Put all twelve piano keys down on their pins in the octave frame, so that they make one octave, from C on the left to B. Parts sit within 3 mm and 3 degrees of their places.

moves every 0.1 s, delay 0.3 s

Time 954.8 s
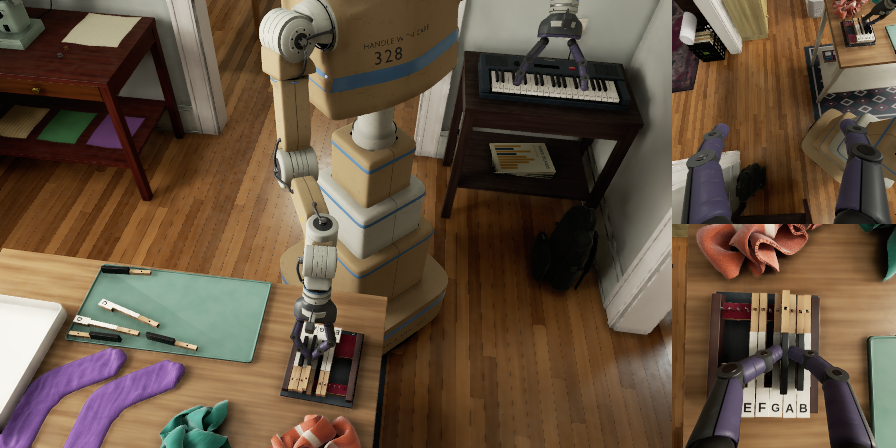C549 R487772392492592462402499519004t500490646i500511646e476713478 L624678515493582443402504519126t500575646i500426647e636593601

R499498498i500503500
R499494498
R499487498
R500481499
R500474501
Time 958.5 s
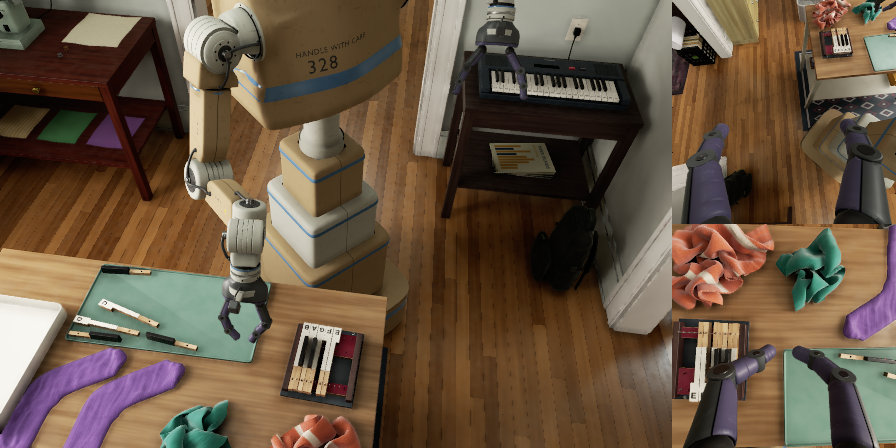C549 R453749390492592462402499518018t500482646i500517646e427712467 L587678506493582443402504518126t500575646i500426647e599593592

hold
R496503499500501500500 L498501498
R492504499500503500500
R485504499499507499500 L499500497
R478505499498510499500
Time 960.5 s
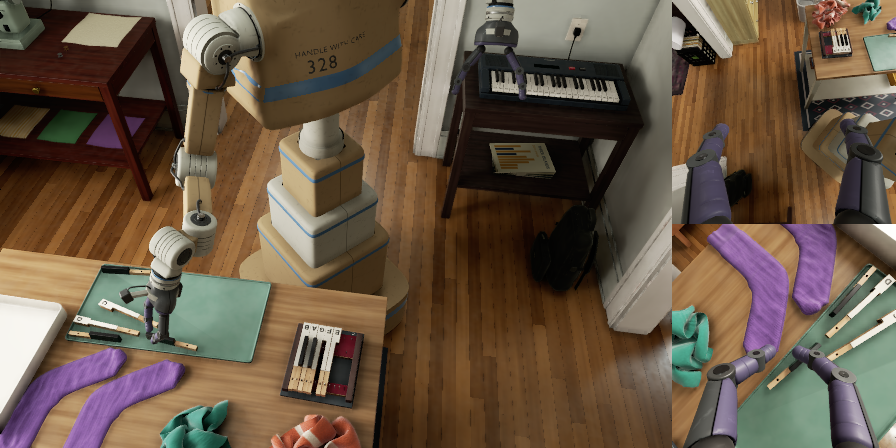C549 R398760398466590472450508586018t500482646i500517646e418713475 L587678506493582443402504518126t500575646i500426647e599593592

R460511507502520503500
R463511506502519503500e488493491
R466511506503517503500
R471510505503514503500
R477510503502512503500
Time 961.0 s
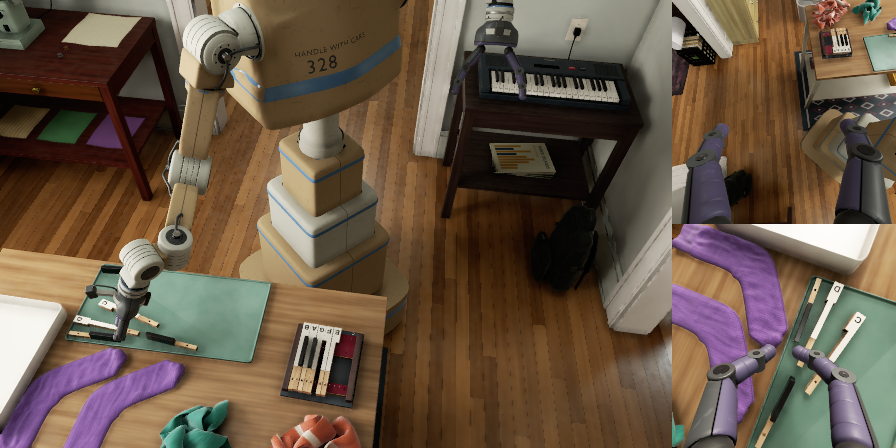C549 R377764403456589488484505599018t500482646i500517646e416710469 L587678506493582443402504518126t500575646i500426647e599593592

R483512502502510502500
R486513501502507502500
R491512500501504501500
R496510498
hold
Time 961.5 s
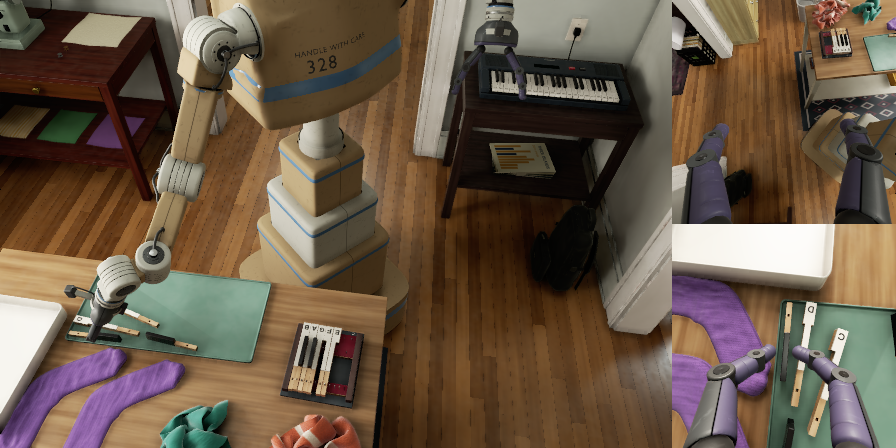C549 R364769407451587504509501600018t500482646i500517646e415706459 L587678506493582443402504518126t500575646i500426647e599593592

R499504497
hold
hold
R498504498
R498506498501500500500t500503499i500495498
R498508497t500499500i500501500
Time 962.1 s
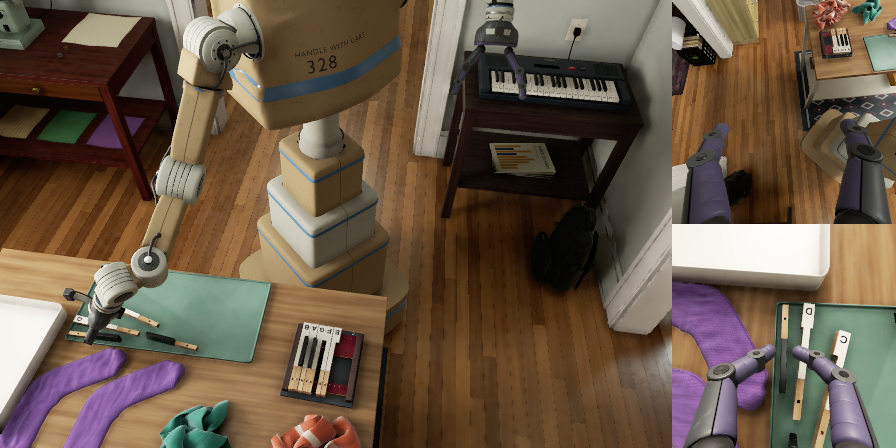C549 R362772407451587506513500599018t500482646i500517646e415705457 L587678506493582443402504518126t500575646i500426647e599593592

R498510497t500504499i500494498
R498511497t500508497i500488496
R498510497t500512495i500483493
R498508497t500496502i500505503
R498508497t500493504
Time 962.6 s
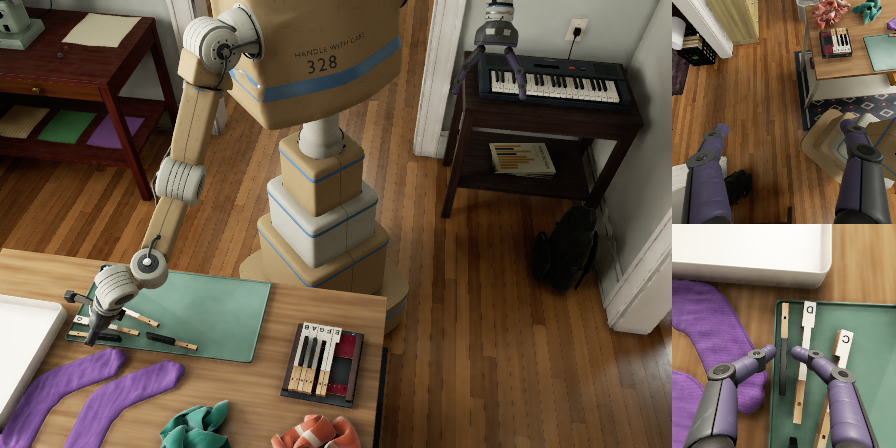C549 R362775407451587507513500599015t500484645i500515645e416704456 L587678506493582443402504518126t500575646i500426647e599593592

Rt500491504i500512505
R498505497t500496501i500506502
Rt500499500i500501500
Rt500501500
R499503497
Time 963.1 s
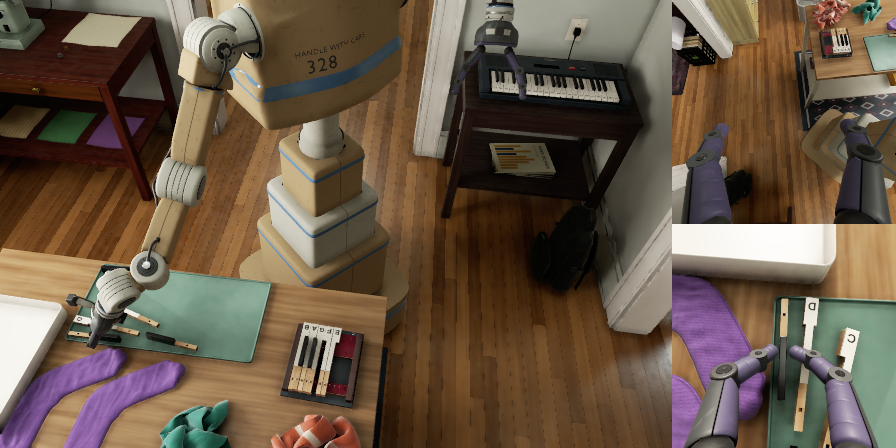C549 R361778408451587507513500599014t500484646i500515647e416704454 L587678506493582443402504518126t500575646i500426647e599593592

hold
Rt500506500i500495500
hold
Rt500506500i500495500
Rt500506500i500495500
Rt500505498i500493497
Rt500514492i500479489
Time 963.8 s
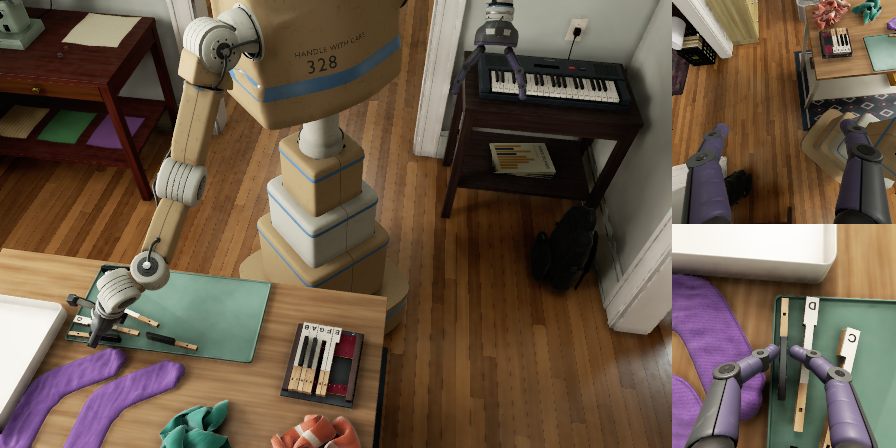C549 R362778408451587507513500599009t500488646i500513647e417704454 L587678506493582443402504518126t500575646i500426647e599593592

Rt500522486i500466479
Rt500525484i500464476
R498502497t500524486
R498499497
R499494497
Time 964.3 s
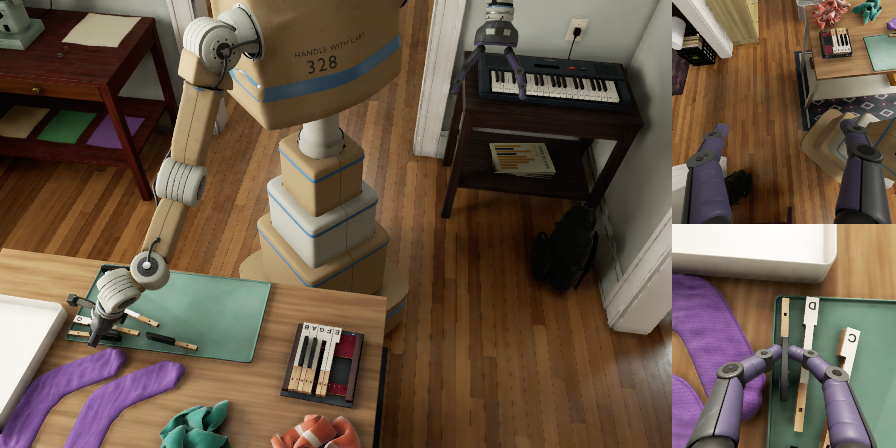C549 R362778408451587507513500599003t500491645i500511646e417704454 L587678506493582443402504518126t500575646i500426647e599593592

R502486497500499500500
R507480495500497500500
R519479492499492500500
R532483488498487500500e493511527
R542489486498484499500
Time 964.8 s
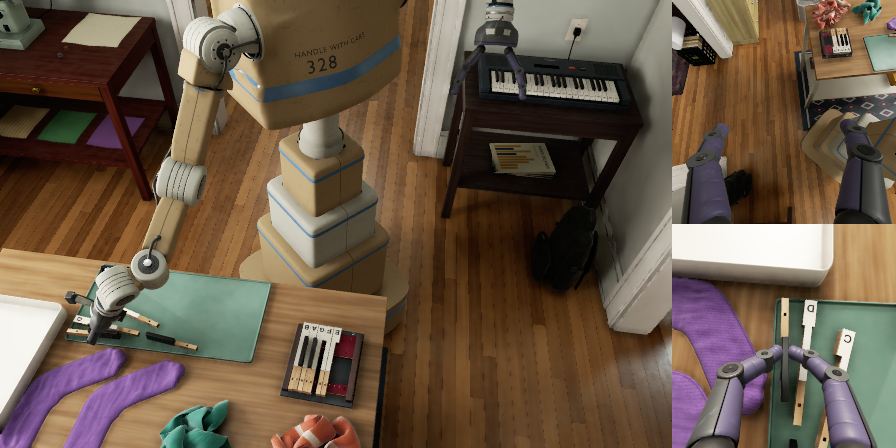C549 R362774407451587506512500599002t500492645i500511646e416705456 L587678506493582443402504518126t500575646i500426647e599593592

R549494485498481499500
R553498485498480499500
R554499485499480499500
R553500486499480499500
R554501486499480499500
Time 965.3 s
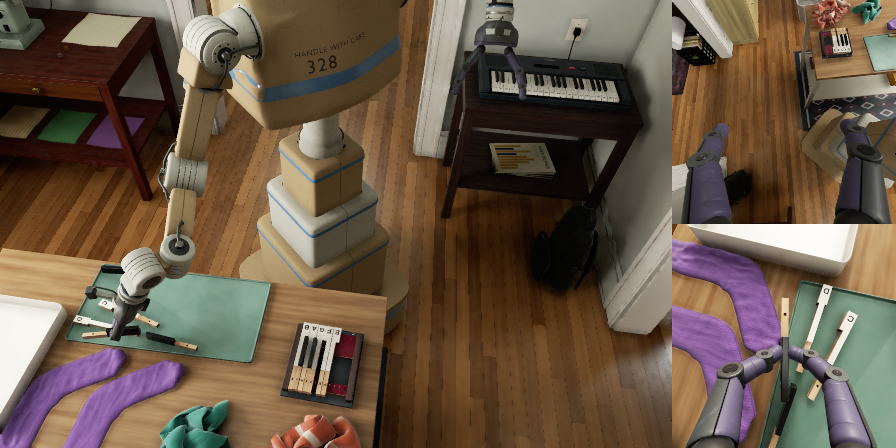C549 R380765402451587491488504599002t500492645i500511646e416709466 L587678506493582443402504518126t500575646i500426647e599593592

R554501487499481499500e496499502
R554501488499481499500
R555502489500481500500
R554502489500482500500
R555502490500482500500
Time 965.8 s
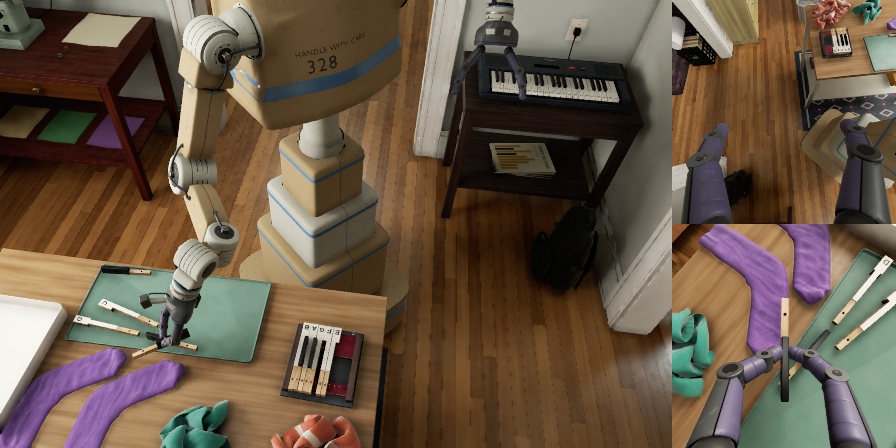C549 R410763396459587472454506588002t500492645i500511646e418711469 L587678506493582443402504518126t500575646i500426647e599593592

R556503491500481500500
R555503492500482501500
R555503493500482502500
R554503494499482502500
R554503495499483502500
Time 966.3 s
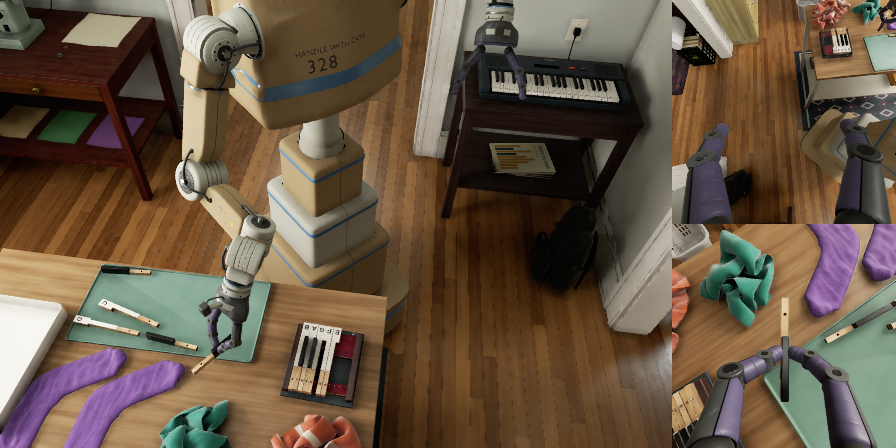C549 R440763392470587460427506568002t500492645i500511646e425711465 L587678506493582443402504518126t500575646i500426647e599593592

R551503497500484502500e520496490
R547503497500486502500e519496491
R540504498500488502500
R536504499499489501500
R530504499499490501500
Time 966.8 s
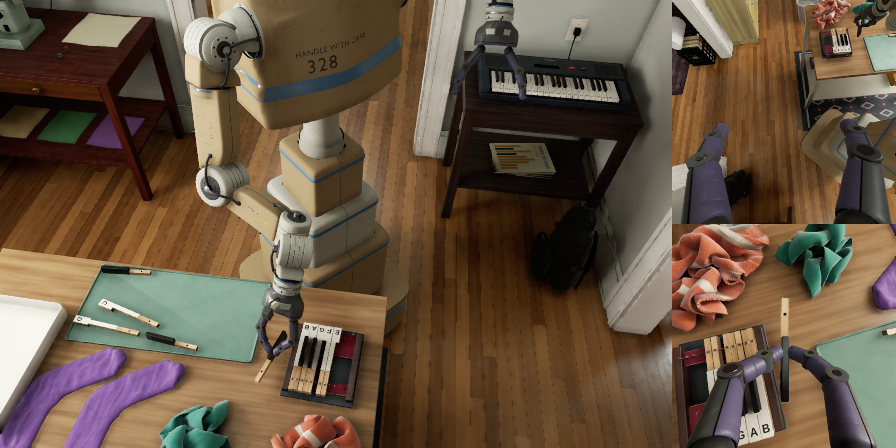C549 R470764390480585452409502542002t500492645i500511646e437711461 L587678506493582443402504518126t500575646i500426647e599593592

R526505499500492501500
R520507499500494501500
R514508498499495501500
R508508498
R503507498
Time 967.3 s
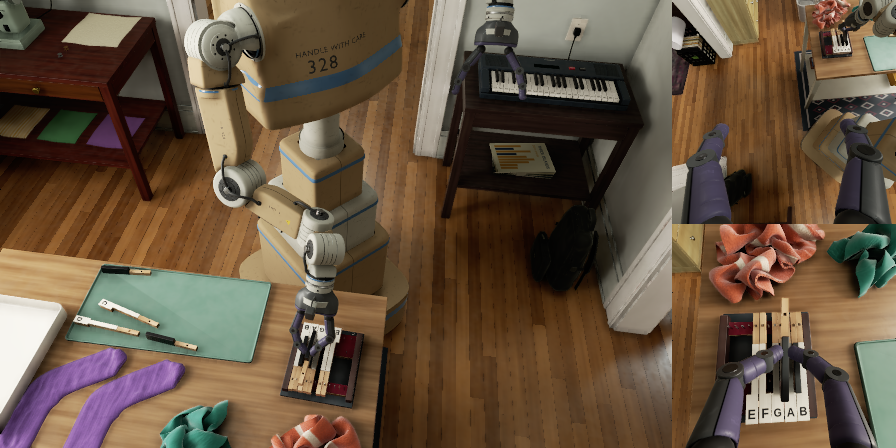C549 R488765391486584448403499524002t500492645i500511646e447709460 L587678507493582443402504518126t500575646i500426647e599593592

hold
hold
hold
R500505497501500501500
R500507496500500502500
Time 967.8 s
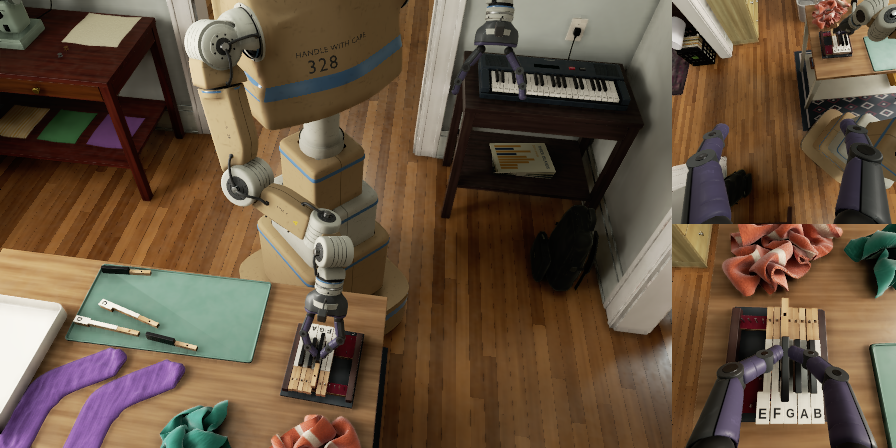C549 R492768391488584447402498520002t500492645i500511646e450709461 L587678506493582443402504518126t500575646i500426647e599593592

R501507497
R500506498
R500506498500501500500
R500507499501502500500
R501506498503501500500
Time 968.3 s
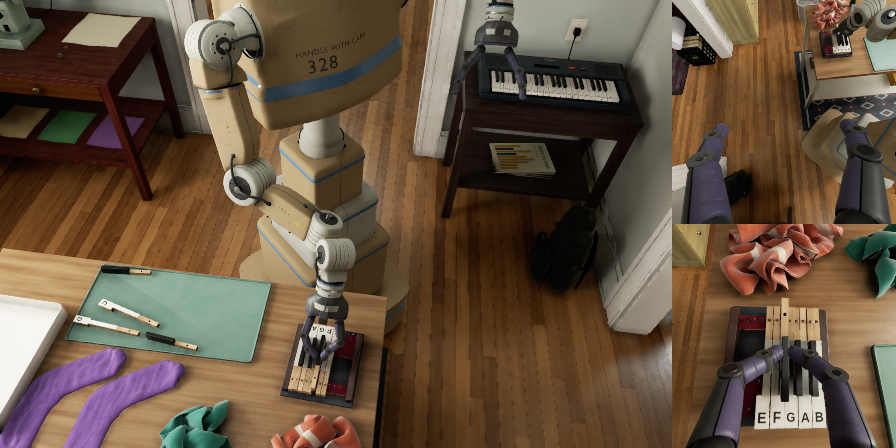C549 R492770390486583446402496520002t500492645i500511646e452709461 L587678506493582443402504518126t500575646i500426647e599593592

R500504498504499500500
R500503498503499499500t500522487i500463475
R499502498
hold
hold
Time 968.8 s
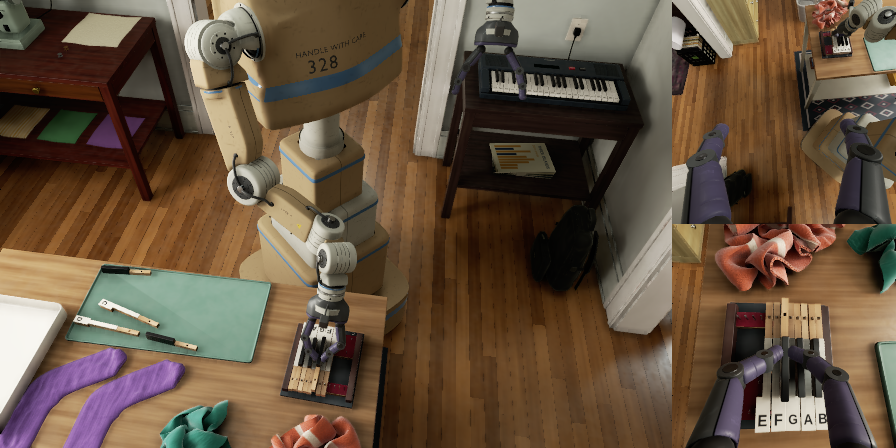C549 R492772391486585449402496521002t500492645i500511646e454708461 L587678506493582443402504518126t500575646i500426647e599593592

R500503498t500517491i500471483
Rt500506498i500489496
Rt500499500i500501500
Rt500497500i500503500
Rt500496499i500505500
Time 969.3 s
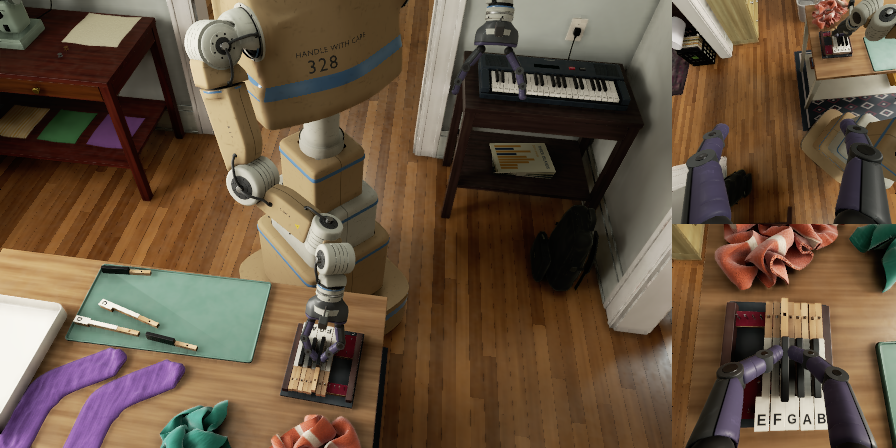C549 R492772390486586450402496520002t500492645i500510646e453709462 L587678506493582443402504518126t500575646i500426647e599593592

R500500499t500493500i500507500
R500497499i500508500
R498493498i500504500
R492487497501498500500i500501500
R484484498502495500500
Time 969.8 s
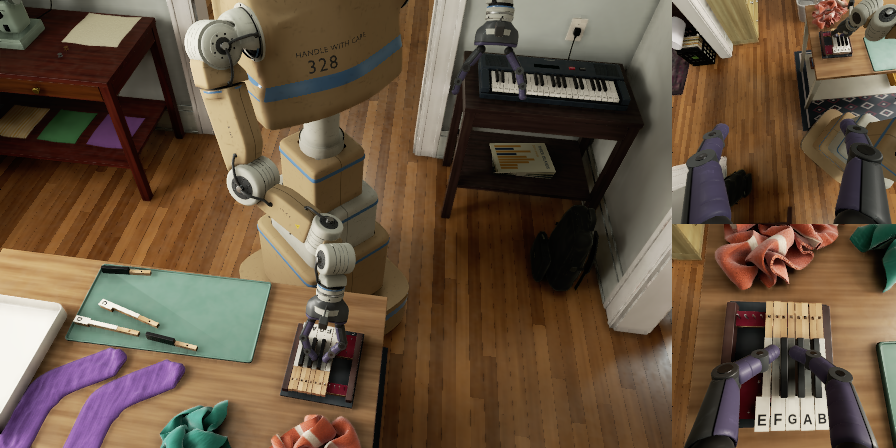C549 R492772391486586450402496520013t500486645i500515646e453709461 L587678506493582443402504518126t500575646i500426647e599593592

R470486499503490500500
R457490500504485499500
R449495499505482499500
R445497499505481499500
R443498499504481500500
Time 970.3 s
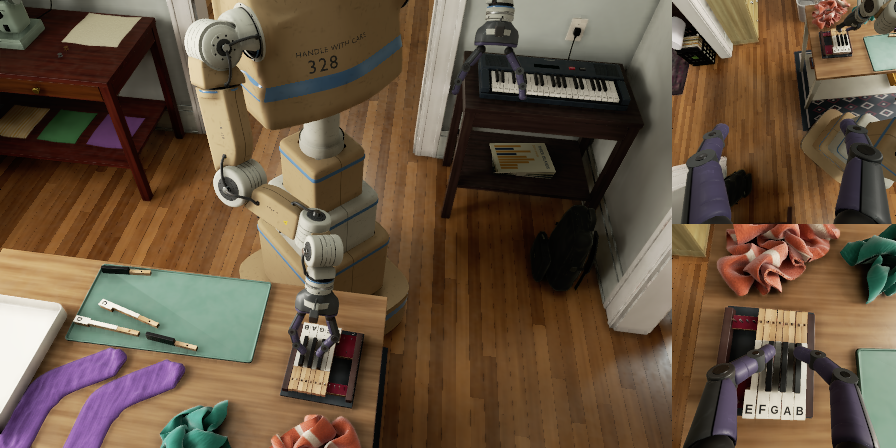C549 R486764391490587451401496513020t500482646i500519646e443711462 L587678506493582443402504518126t500575646i500426647e599593592

R439499499504481501500
R438501501504481502500
R438503503504482502500
R439504506505482502500
R440505508506482503500
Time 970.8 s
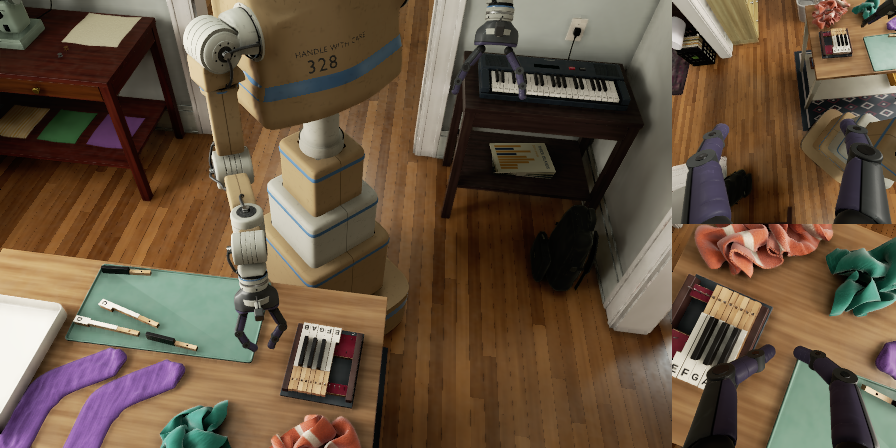C549 R458762392508591458403498478020t500482646i500519646e441716481 L587678507493582443402504518126t500575646i500426647e599593592

R441505508505482503500
R441504509505481503500
R443504510505481503500
R444504511505481504500
R445505511504481504500
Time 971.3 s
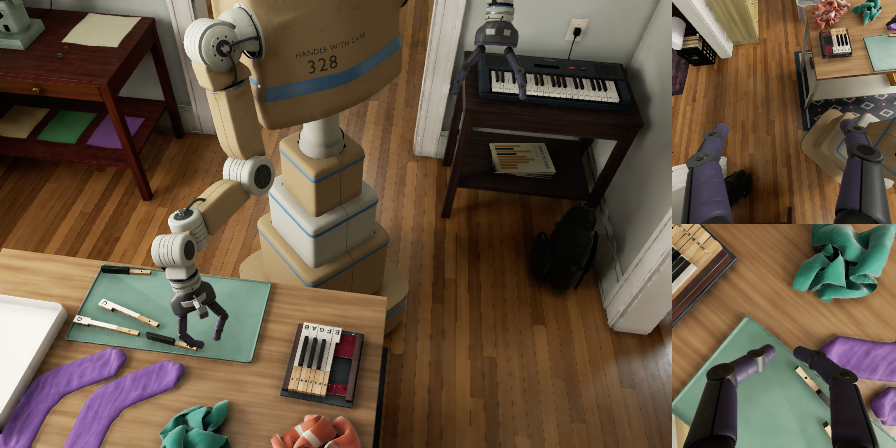C549 R427763396518594470416498446020t500482646i500519646e449713470 L587678506493582443402504518126t500575646i500426647e599593592

R446505511504481504500
R445505512504481504500
R448506512503482504500
R452506512503483504500
R455507511502484504500
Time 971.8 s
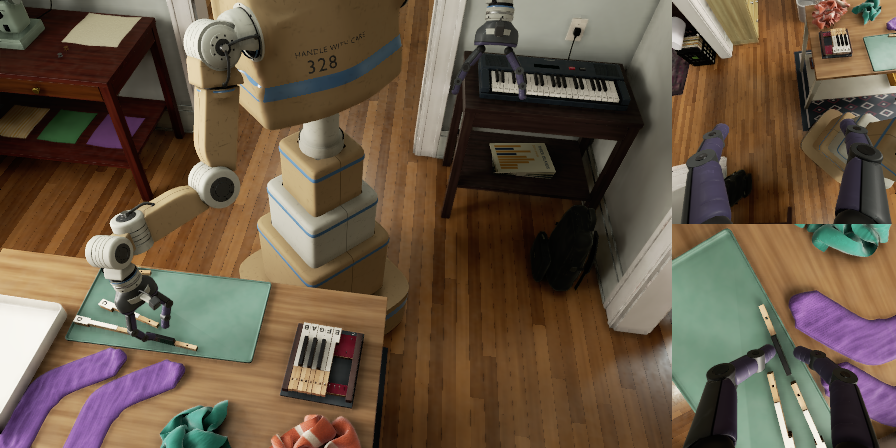C549 R398765404520597484440499420020t500482646i500519646e429709459 L587678507493582443402504518126t500575646i500426647e599593592

R462508509502486503500
R467509507501488503500e473490506
R475510505501491503500
R482512503500494502500
R489512499500496501500
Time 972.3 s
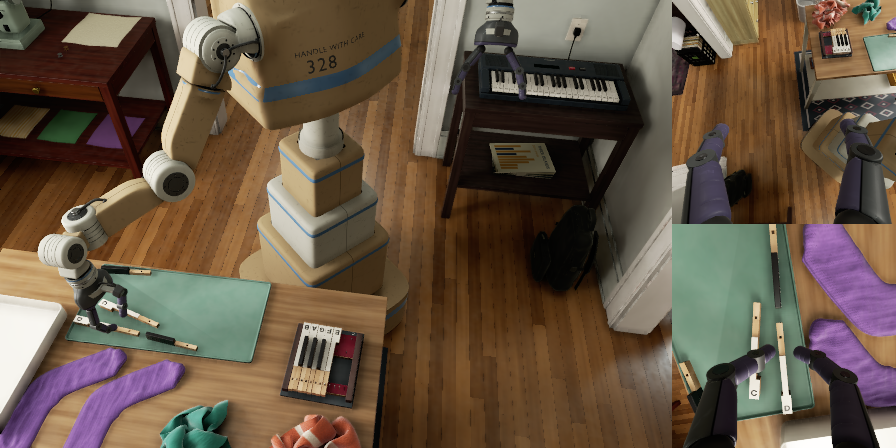C549 R374767411518598494467500406020t500482646i500519646e407702459 L587678507493582443402504518126t500575646i500426647e599594592

R495509497
R498507496
hold
hold
hold
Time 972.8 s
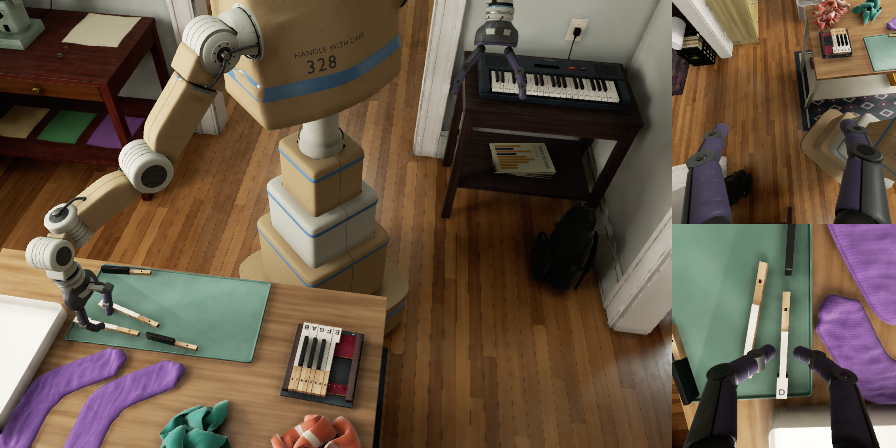C549 R366772414515599497478500403020t500482646i500519646e398697460 L587678506493582443402504518126t500575646i500426647e599594592

R499506497
R499510496
R499514496
R499515496500501500500
R499515495
R498514495
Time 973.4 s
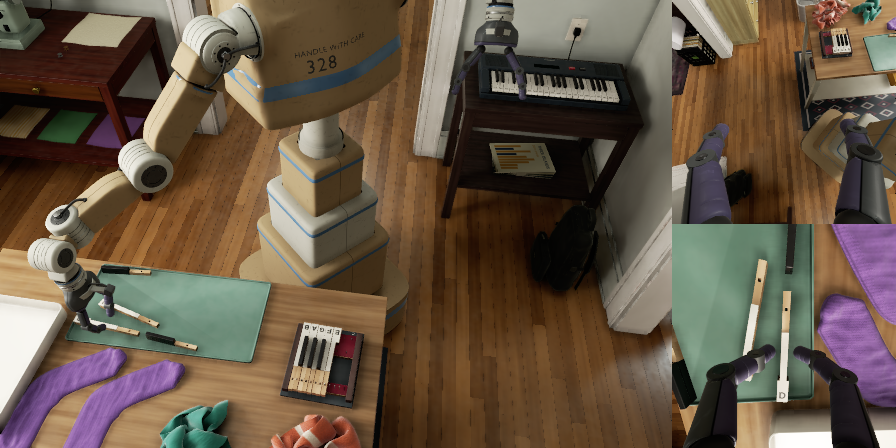C549 R366774414515599497478500403020t500482646i500519646e397697460 L587678506493582443402504518126t500575646i500426647e599594592

R498511496
R497508496
hold
hold
hold
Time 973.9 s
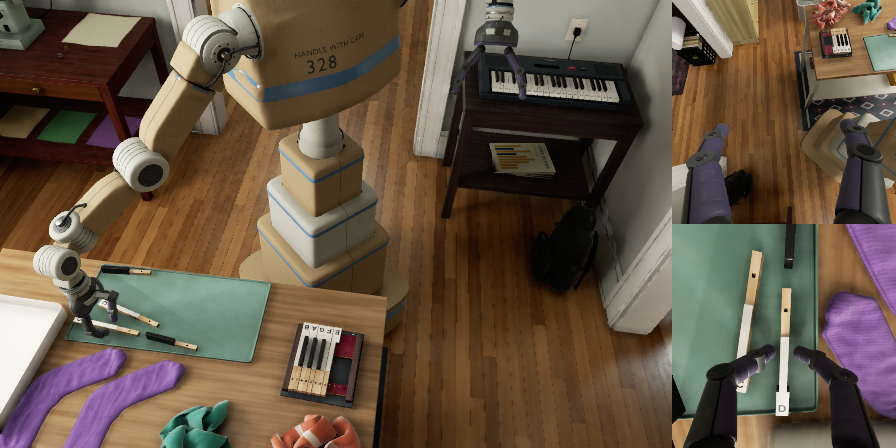C549 R366779414515599497477500403020t500482646i500519646e396695458 L587678506493582443402504518126t500575646i500426647e599594592

Rt500505500i500496500
hold
Rt500505500
Rt500505500i500496500
Rt500504500i500496500
Rt500505500i500496500
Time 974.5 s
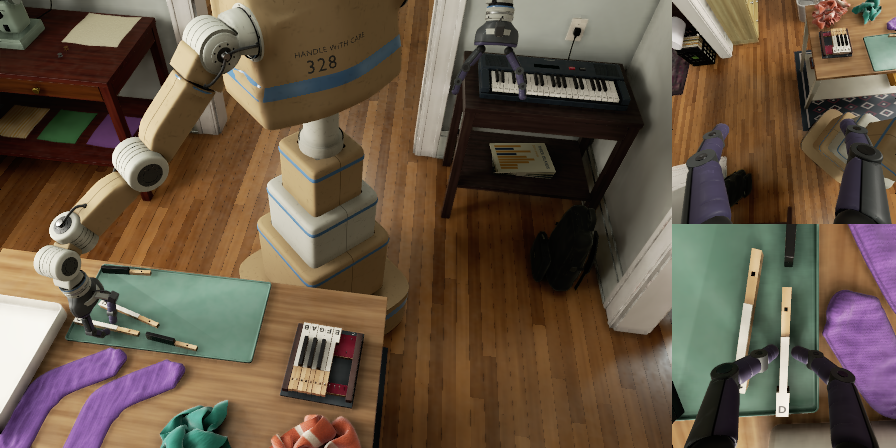C549 R366780414515599497477500403013t500486646i500516646e396695458 L587678506493582443402504518126t500575646i500426647e599594592

Rt500504498i500495498
Rt500513493i500480490
Rt500521487i500468481
Rt500524486i500465478
R498502495
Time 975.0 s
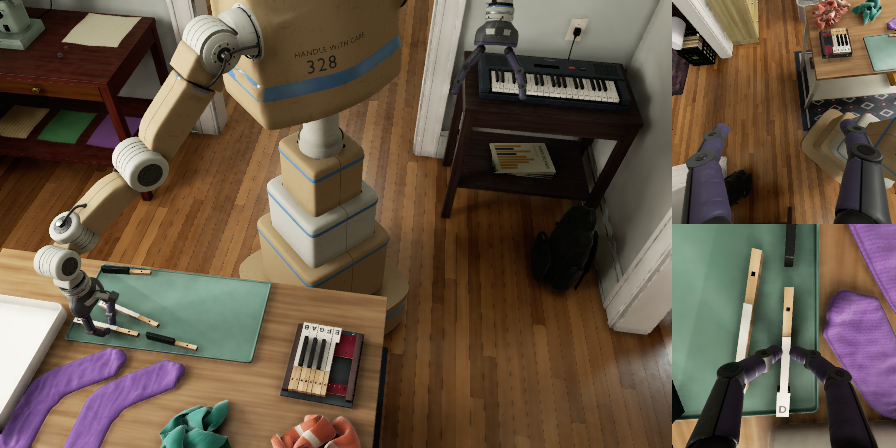C549 R366779414515599497477500403006t500490646i500513646e396695458 L587678506493582443402504518126t500575646i500426647e599594592

R498498495t500522487
R500492494
R501484492499501500500
R507480485498505502500
R515481476496510504500
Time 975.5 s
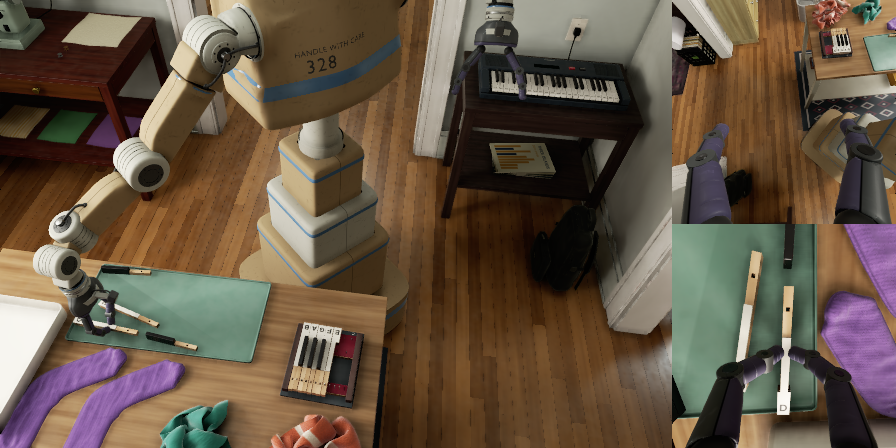C549 R366778414515599497477500403003t500492645i500512645e396695459 L587678506493582443402504518126t500575646i500426647e599594592

R524486467495513505500
R531490460494516504500
R537494458493517503500
R541496459492517502500
R543498461492517500500
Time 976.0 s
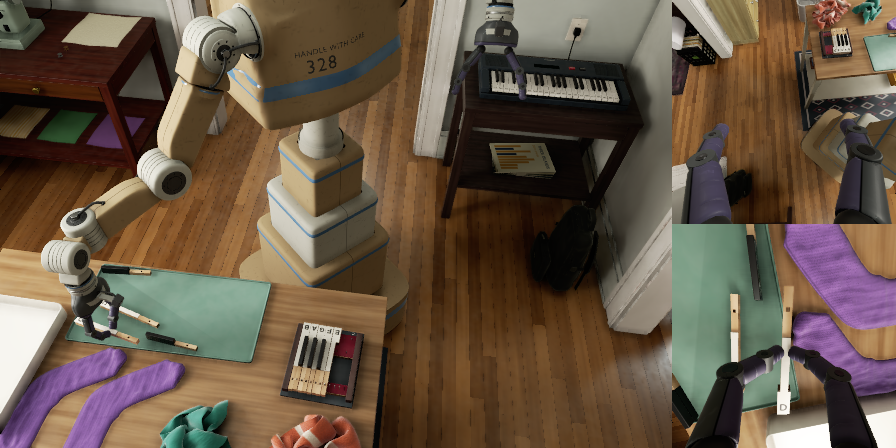C549 R374768403507599489462492408003t500492645i500512645e407702459 L587678506493582443402504518126t500575646i500426647e599594592

R546499463493517498500
R548500467494517497500
R549500470495517496500
R551502474496516495500
R553502477496516494500
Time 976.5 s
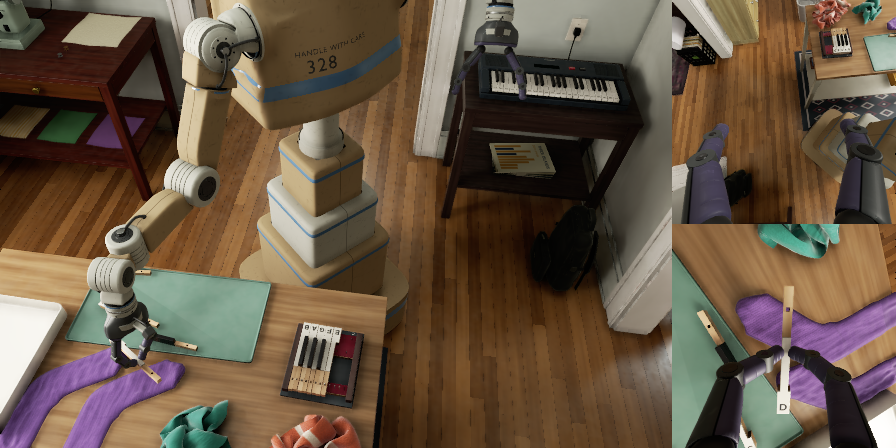C549 R397765384500597475435481426003t500492645i500512645e421707457 L587678506493582443402504518126t500575646i500426647e599593592

R554502481497515494500
R555502484499515493500
R555502488500515493500
R555502491500514493500
R557503495501514493500
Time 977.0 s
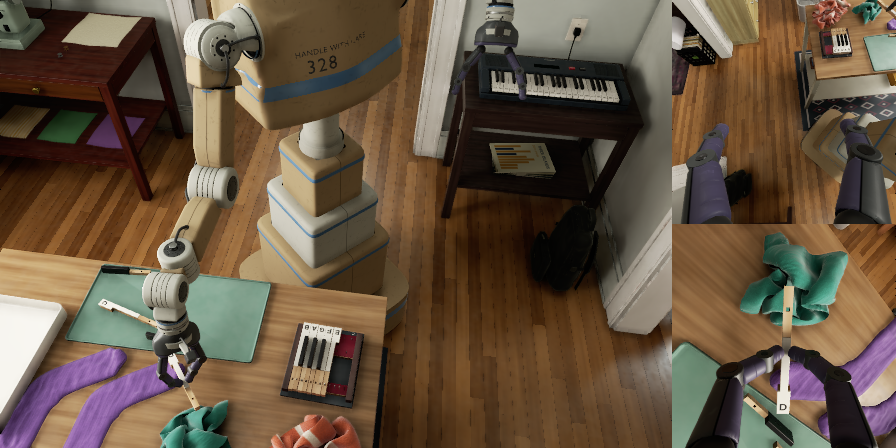C549 R425765373501595469415485449003t500492645i500512645e433707455 L587678506493582443402504518126t500575646i500426647e599593592

R555502499503514494500
R556502502504515495500
R556503505504515495500
R555503508505514496500e523495500
R552503511506514497500
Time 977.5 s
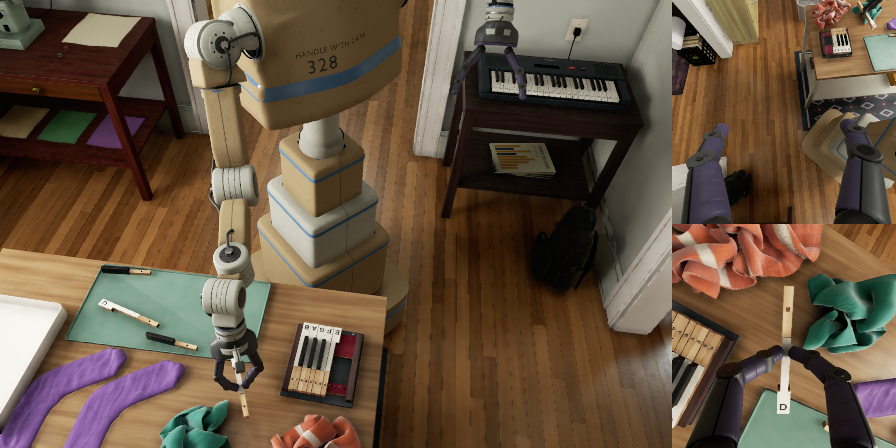C549 R455765371504596471404496474003t500492645i500512645e445706453 L587678506493582443402504518126t500575646i500426647e599593592

R549504513506514499500
R545504513505513500500
R540503513505511500500
R535503513505510501500
R530504512504509501500
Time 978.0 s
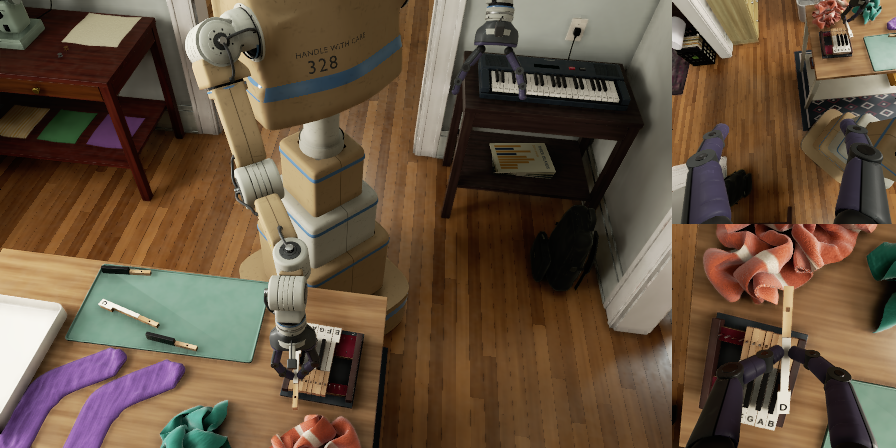C549 R483766378502598479400502500003t500492645i500512645e458701451 L587678506493582443402504518126t500575646i500426647e599593592

R525505511503507502500
R520506509503506502500
R515508506502505501500
R510509503
R505508501501501500500
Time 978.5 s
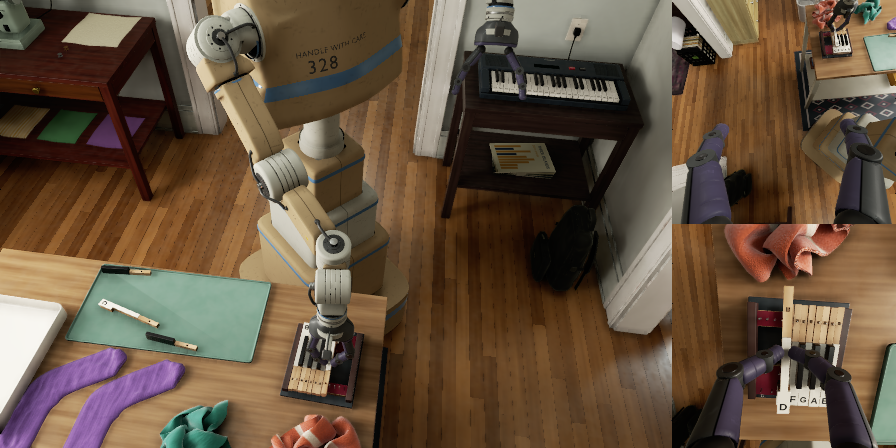C549 R499767385497599485401500516003t500492645i500512645e470692448 L587678507493582443402504518126t500575646i500426647e598593592

R502506499
hold
hold
hold
R500501497e502504504 L500502498
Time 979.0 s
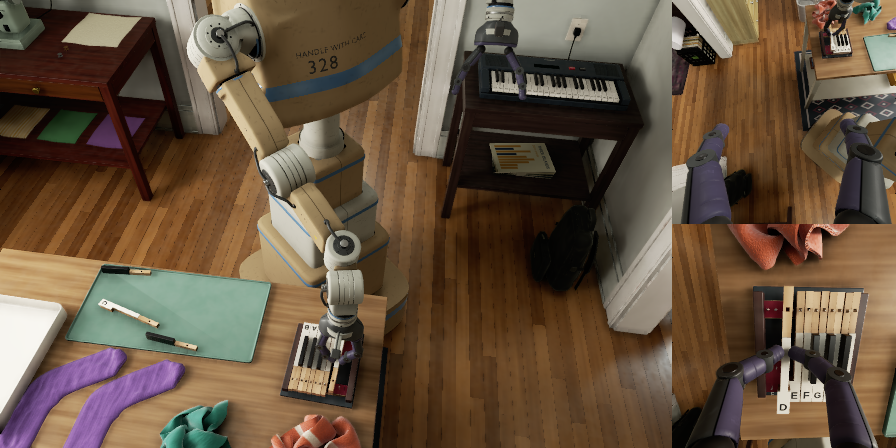C549 R503770388496599487402499520003t500492645i500512645e474688447 L587678506493582443402504518126t500575646i500426647e598593592

Re502509506 L500506498e508518514
R500501498e503516507 L500510497e510525514
Re503520508 L500514497e509528514
Re503520506 L500514498e507527513
R500503498e502516505 L499512498e507525514
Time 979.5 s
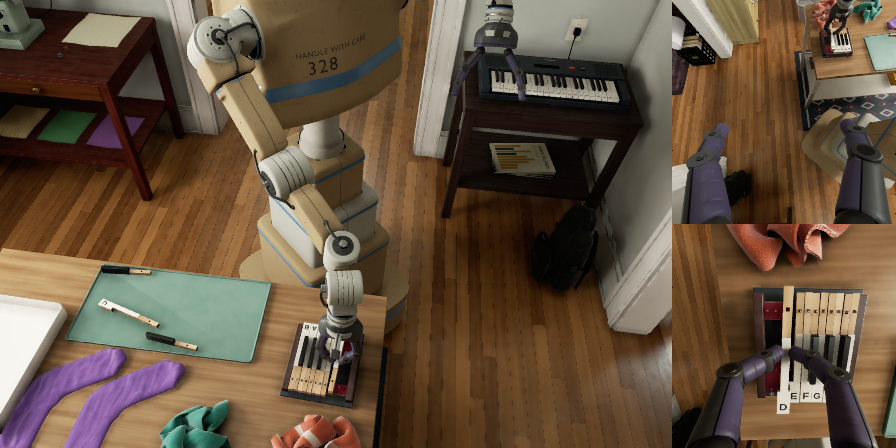C549 R502770387496599487402499521003t500492645i500512645e474689447 L587680507493582443402504518126t500575646i500426647e599595592

Re502511503 L499508497e506521513
hold
hold
Rt500522488i500465478 L500500498
hold
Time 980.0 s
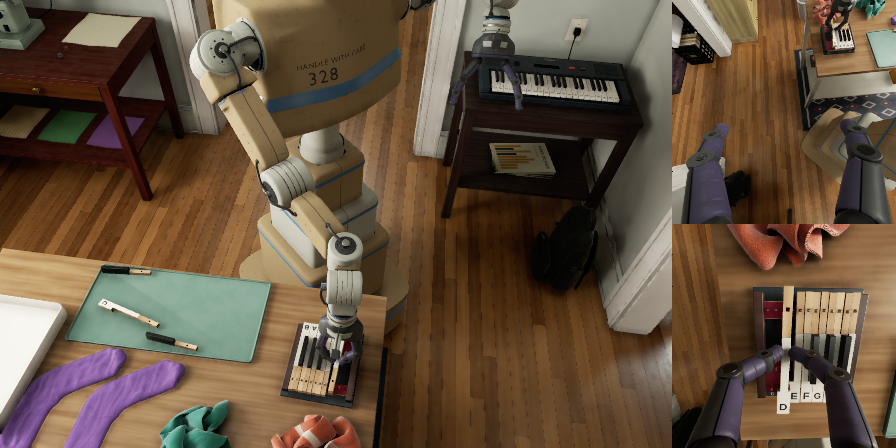C549 R502770387496599487402499520003t500492645i500512645e473698449 L587686506493582443402504518126t500575646i500426647e601603593

hold
R501503499501500501500
R503504499502499501500
R503504498
R502505498
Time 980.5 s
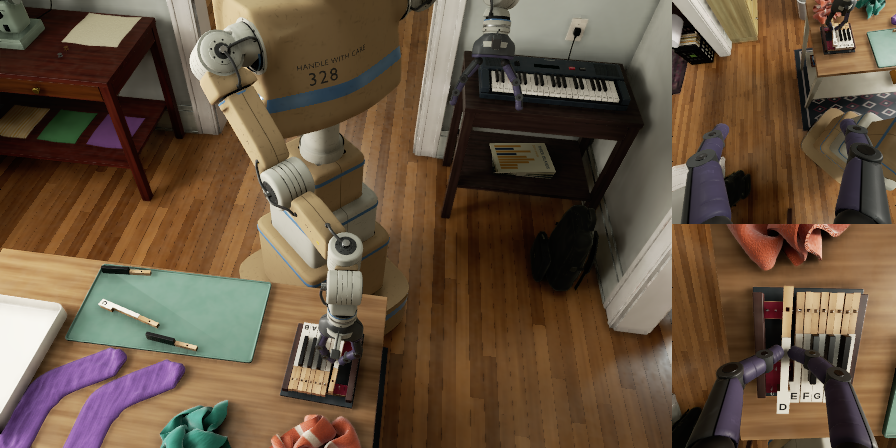C549 R502770387496599487402499521003t500492645i500512645e473698449 L587686507493582443402504518126t500575646i500426647e601604593

R501505498
R501506498
R500507498
R500507498500499500500
R500506499
